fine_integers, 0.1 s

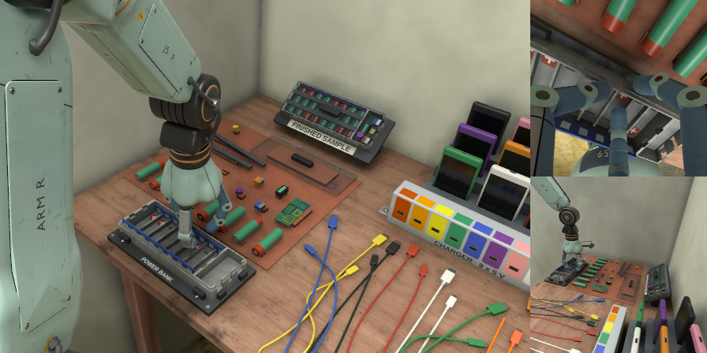R 330 -142 37, 2 0 -100, -72 -69 -2, 28, tips 0 -17 142, 21 12 146, -21 12 146. Camera -254 -161 608, 78 -12 -62, -13 -99 4
33046,-14159,3727,-28788,12346,-350,2786,0,-1731,14218,2119,1248,14646,-2061,1207,14643

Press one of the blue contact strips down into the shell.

32865,-14467,2431,-28911,12483,-83,3510,0,-2885,14969,2106,1246,14650,-2086,1227,14654
